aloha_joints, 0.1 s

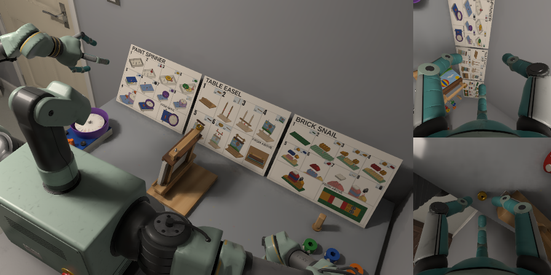R joints 74 78 -121 119 -137 61 -57, 282 -419 62, 0 0 -100, 4 -100 0, 41, tips 0 -29 147, 24 15 147, -24 14 147. L joints 120 81 -97 128 -129 72 60, 507 359 502, 81 -14 -57, 56 51 66, 82, tips 0 49 147, 42 -24 147, -42 -24 147. Torso joints 500. Camera -224 -400 1129, 65 29 -70, 46 -88 7
[2.088, 1.421, -1.702, 2.238, -2.247, 1.264, 1.054, 0.58, 0.000, 0.049, 0.147, 0.042, -0.024, 0.147, -0.042, -0.024, 0.147, 1.289, 1.368, -2.116, 2.074, -2.386, 1.064, -0.993, 0.29, 0.000, -0.029, 0.147, 0.024, 0.015, 0.147, -0.024, 0.014, 0.147, 0.500]

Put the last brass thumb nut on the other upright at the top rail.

[2.087, 1.421, -1.702, 2.237, -2.247, 1.263, 1.054, 0.58, 0.000, 0.050, 0.147, 0.042, -0.024, 0.147, -0.042, -0.024, 0.147, 1.210, 1.309, -2.118, 1.999, -2.404, 0.977, -0.931, 0.32, 0.000, -0.031, 0.147, 0.026, 0.016, 0.147, -0.026, 0.016, 0.147, 0.500]
